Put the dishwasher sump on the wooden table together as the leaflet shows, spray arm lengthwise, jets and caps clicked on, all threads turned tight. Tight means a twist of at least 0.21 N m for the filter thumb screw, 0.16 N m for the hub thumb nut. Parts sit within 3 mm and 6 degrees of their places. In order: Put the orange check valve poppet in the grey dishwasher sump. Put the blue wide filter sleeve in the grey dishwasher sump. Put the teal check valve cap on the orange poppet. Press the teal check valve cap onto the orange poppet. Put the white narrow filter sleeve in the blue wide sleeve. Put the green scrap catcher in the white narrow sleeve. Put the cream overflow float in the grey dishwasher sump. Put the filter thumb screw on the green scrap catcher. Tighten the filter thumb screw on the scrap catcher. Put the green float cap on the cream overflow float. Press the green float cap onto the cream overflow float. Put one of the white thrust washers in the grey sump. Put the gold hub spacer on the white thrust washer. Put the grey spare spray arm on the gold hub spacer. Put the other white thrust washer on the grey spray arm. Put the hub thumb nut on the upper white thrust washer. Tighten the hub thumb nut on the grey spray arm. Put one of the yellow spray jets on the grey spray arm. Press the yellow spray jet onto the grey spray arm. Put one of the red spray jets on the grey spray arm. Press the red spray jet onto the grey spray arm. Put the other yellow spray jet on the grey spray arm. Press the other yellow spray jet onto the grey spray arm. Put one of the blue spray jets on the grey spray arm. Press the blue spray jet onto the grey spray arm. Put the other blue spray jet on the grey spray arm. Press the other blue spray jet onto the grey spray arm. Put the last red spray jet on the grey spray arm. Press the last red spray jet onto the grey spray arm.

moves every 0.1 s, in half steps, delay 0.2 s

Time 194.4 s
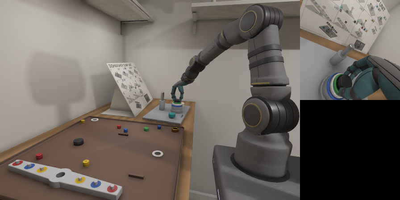C513 R537548467500600499454501589025t512519604i520557606m505557606e576470378

R498500497501592497500
R496500498501608497500
R497498499501622497500t504511497i498489497
R496498498502628496500
R496498498502630496500
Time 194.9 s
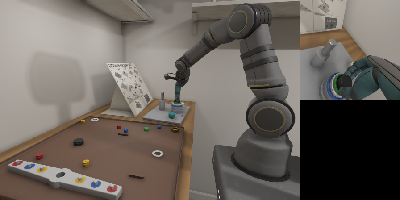C513 R537548467499600499531501595025t512520604i520558606m505558606e563472376

R496498498501630497500
R495498496499630498500
R495498496499630498500
R495498496499608498500
R494498494499566498500
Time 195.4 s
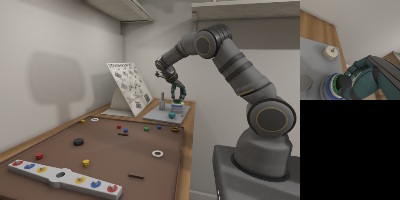C513 R537548467499600501598501522025t511519604i520556606m505557606e544488388

R494498494497526499500
Rt508513498i498493498
hold
hold
R494498494499498498500t505507499i499496499m500494498
